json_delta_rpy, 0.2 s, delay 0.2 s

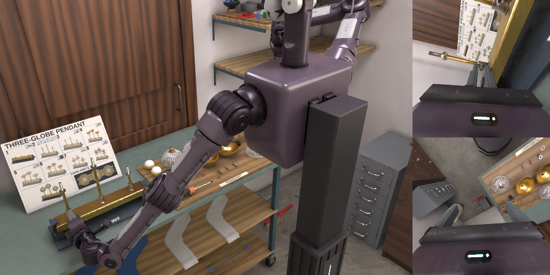R 424 -368 365, -7 -3 -100, 48 88 -6, 110. L 495 625 95, 100 1 0, 0 -15 -99, 15. Base. Camera -572 752 933, 72 -50 -49, -59 -81 -4

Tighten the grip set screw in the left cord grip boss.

{"left": {"position": {"x": -0.1, "y": -0.7, "z": 0.1}, "rotation": {"roll": -23.3, "pitch": 0.2, "yaw": -0.1}}}
